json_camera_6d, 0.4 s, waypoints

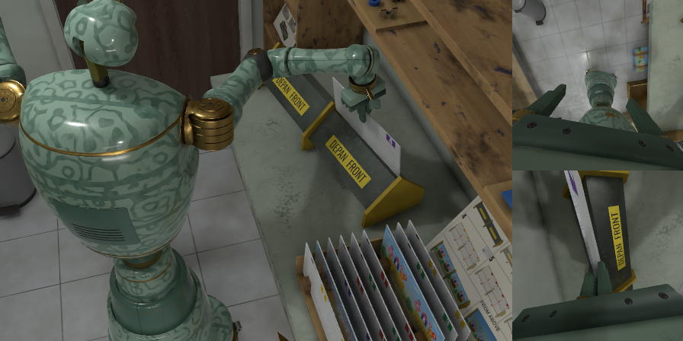R 299 -149 1615, 18 59 78, -87 47 -15, 3. L -411 -369 1633, 2 67 74, 99 11 -12, 110. Base. Camera 1357, -2 -67 -74
{"right": {"position": [0.299, -0.149, 1.615], "rotation": [0.458, 0.653, -0.603, -0.870, 0.469, -0.153], "gripper": 0.003}, "left": {"position": [-0.411, -0.369, 1.633], "rotation": [0.160, -0.737, 0.657, 0.987, 0.107, -0.120], "gripper": 0.110}, "base": [0.000, 0.000, 0.000]}

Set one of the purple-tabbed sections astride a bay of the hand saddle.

{"right": {"position": [0.281, -0.136, 1.614], "rotation": [0.456, 0.650, -0.607, -0.880, 0.430, -0.201], "gripper": 0.018}, "left": {"position": [-0.411, -0.369, 1.633], "rotation": [0.160, -0.737, 0.657, 0.987, 0.107, -0.120], "gripper": 0.110}, "base": [0.000, 0.000, 0.000]}
